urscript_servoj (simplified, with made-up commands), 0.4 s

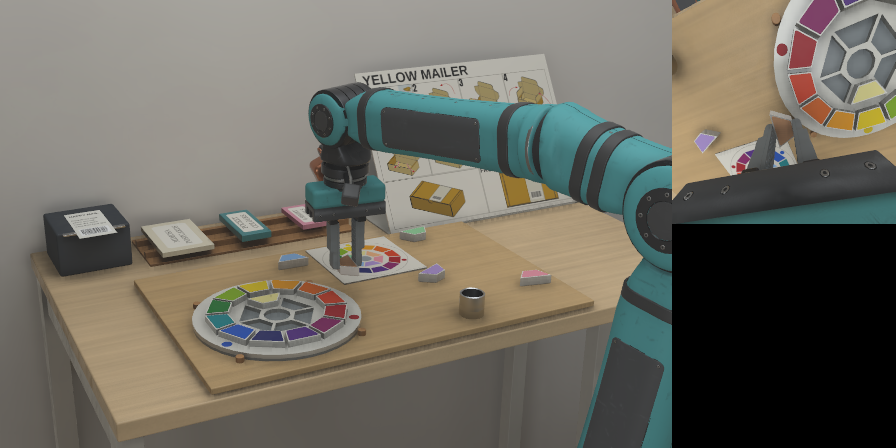R joints -36 -15 111 -1 84 24, 419 259 73, 1 -1 -100, -22 97 -1, 24. Camera -981 401 667, 93 -8 -36, -9 -100 0
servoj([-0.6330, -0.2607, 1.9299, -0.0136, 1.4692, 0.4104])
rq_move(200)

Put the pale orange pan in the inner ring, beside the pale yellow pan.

servoj([-0.8234, -0.2325, 1.9263, -0.0050, 1.4452, 0.0041])
rq_move(255)
